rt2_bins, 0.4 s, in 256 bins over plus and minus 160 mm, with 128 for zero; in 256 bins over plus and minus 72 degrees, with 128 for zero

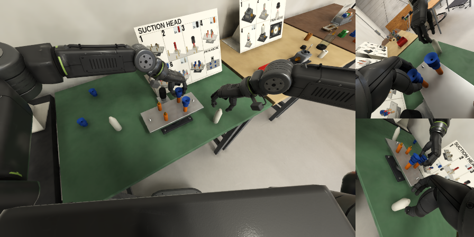R 431 -195 104, 0 0 -100, 59 81 0, 38, tips 13 14 104, 20 65 105, 5 65 105, -9 34 55, -18 33 50. L 505 -32 108, -6 -8 -99, -32 95 -6, 13, tips 12 -26 104, 20 -53 105, 5 -50 103, -9 -36 47, -18 -35 43. Base. Camera 123 -5 510, 54 -4 -84, -7 -100 0

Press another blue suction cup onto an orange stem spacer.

0 128 128 128 128 128 128 135 128 128 128 128 128 128 128 128 128 128 128 128 128 128 128 128 128 132 128 128 128 203 126 139 131 129 120 130 128 124 129 128 128 128 128 128 128 128 128 128
